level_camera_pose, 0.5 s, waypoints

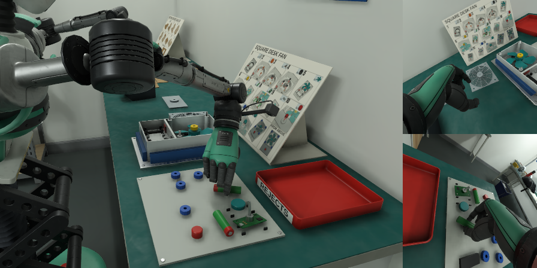R 67 417 615, 0 100 0, -19 0 -98, 4, tips 15 32 124, 16 59 125, 6 43 71, -10 40 63, -21 39 57. L -171 264 1101, 6 96 -29, -98 0 -21, 29, tips 15 -16 125, 15 -77 125, 6 -44 74, -10 -40 66, -21 -39 60. Base. Camera 433, 1 42 91, 100 -2 0
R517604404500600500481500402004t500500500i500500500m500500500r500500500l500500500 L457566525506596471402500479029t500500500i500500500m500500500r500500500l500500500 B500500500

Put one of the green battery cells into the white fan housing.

R511597409500600501482501402000t501514495i502488495m500500494r500501494l500501496 L457566525506596471402500478030i500501500l501500499 B500501500
